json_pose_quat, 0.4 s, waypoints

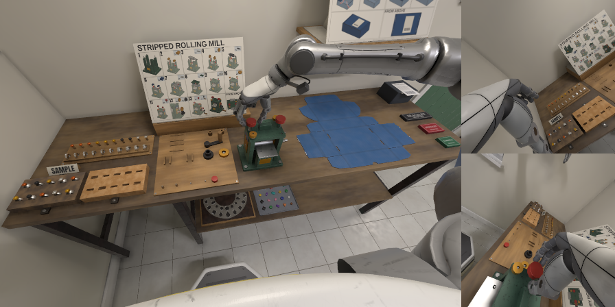R 572 -154 199, 1 -1 -100, 13 99 -1, 38, tips 14 24 134, 26 78 135, 7 78 135, -11 44 67. L 435 517 445, 0 0 -100, -100 0 0, 104, tips 9 10 133, 25 -112 135, 6 -113 135, -11 -113 131. Base. Head -9 51. Camera 129 -10 600, 61 -10 -78, -16 -99 0
{"right": {"position": [0.572, -0.154, 0.199], "rotation": [0.006, 0.067, 0.998, -0.006], "gripper": 0.038, "thumb": [0.014, 0.024, 0.134], "index": [0.026, 0.078, 0.135], "middle": [0.007, 0.078, 0.135], "ring": [-0.011, 0.044, 0.067]}, "left": {"position": [0.435, 0.517, 0.445], "rotation": [0.001, 0.707, -0.707, 0.000], "gripper": 0.104, "thumb": [0.009, 0.010, 0.133], "index": [0.025, -0.112, 0.135], "middle": [0.006, -0.113, 0.135], "ring": [-0.011, -0.113, 0.131]}, "base": [0.000, 0.000, 0.000], "head": [-0.158, 0.897]}

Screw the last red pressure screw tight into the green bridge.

{"right": {"position": [0.569, -0.151, 0.200], "rotation": [0.001, -0.385, 0.923, -0.003], "gripper": 0.027, "thumb": [0.015, 0.030, 0.134], "index": [0.026, 0.074, 0.135], "middle": [0.006, 0.072, 0.135], "ring": [-0.011, 0.043, 0.072]}, "left": {"position": [0.435, 0.516, 0.445]}}
